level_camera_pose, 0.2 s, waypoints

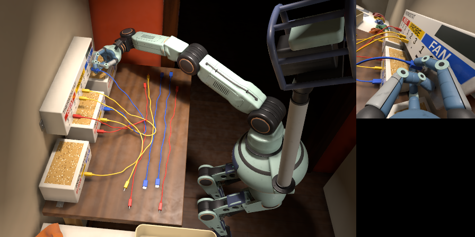R -273 936 1088, -47 2 -88, -88 0 47, 17, tips 0 28 102, 10 -1 140, -10 -2 140. Base. Camera 1129, 5 74 67, 100 -7 0
R432734522453502412412500547017t500500500i500500500m500500500 B500500500

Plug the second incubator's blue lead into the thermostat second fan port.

R431734522448502414414500552019i479499487m522499486
